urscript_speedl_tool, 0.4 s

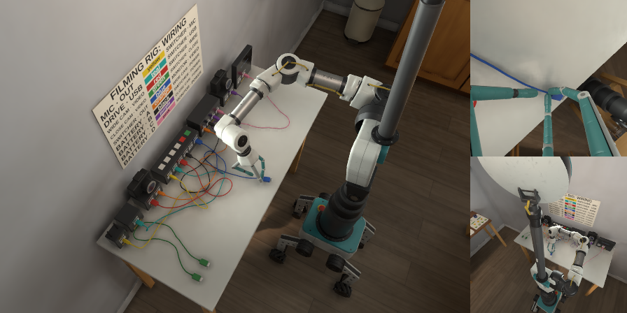R 114 1339 732, 37 93 -7, 91 -38 -18, 15, tips 0 -29 167, 6 2 199, -6 2 200. Base. Camera 1367, 0 85 53, 100 0 0

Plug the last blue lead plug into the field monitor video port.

speedl(in_tool([0.158, 0.013, -0.067, 0.01, 0.44, -1.06]), a=5)
rq_move(215)
set_thumb([0.000, 0.000, 0.000])
set_index([0.000, 0.000, 0.000])
set_middle([0.000, 0.000, 0.000])
set_base([0.000, 0.000, 0.000])
